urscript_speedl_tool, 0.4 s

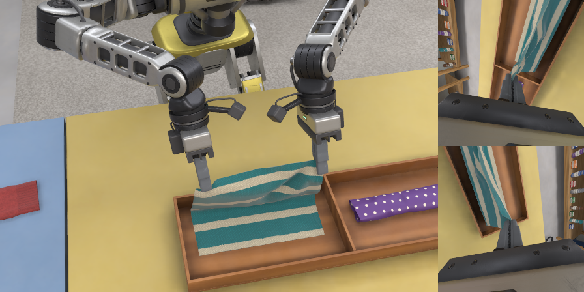R -24 804 597, 18 89 -41, 17 -44 -88, 2. L 198 810 642, 14 89 -43, -17 45 88, 2. Base. Camera 973, 0 76 65, 100 0 0

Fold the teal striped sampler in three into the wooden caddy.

speedl(in_tool([-0.014, 0.031, 0.115, -0.21, 0.01, -0.01]), a=5) # right
rq_move(245) # right
speedl(in_tool([0.006, -0.028, 0.110, 0.19, 0.00, -0.01]), a=5) # left
rq_move(255) # left
set_base([0.000, 0.000, 0.000])
